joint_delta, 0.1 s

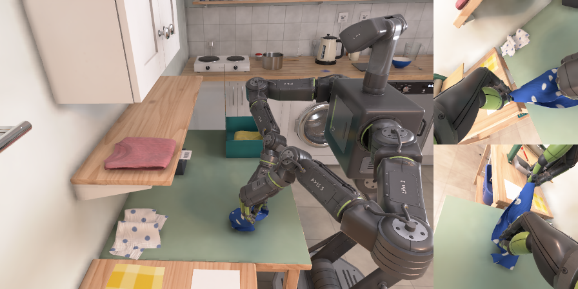R joints 88 13 -109 114 48 -48 58, 350 107 918, 0 0 -100, 48 88 0, 0, tips 15 40 124, 21 51 126, 4 48 125, -13 46 122, -28 49 109. L joints 79 72 -81 138 53 -77 69, 400 245 1009, -1 0 -100, -100 -1 1, 0, tips 15 -42 124, 22 -52 126, 5 -44 124, -12 -47 122, -28 -49 110. Torso joints 460. Base. Camera 463 883 1625, 5 -86 -51, -100 -4 -3

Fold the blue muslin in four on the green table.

R515538509527508526479500t506539478i498476488m501491495r500500500l500500500 L511499509502517489496500t505462478i497525488m500509494r500500500l500499500 B500500500
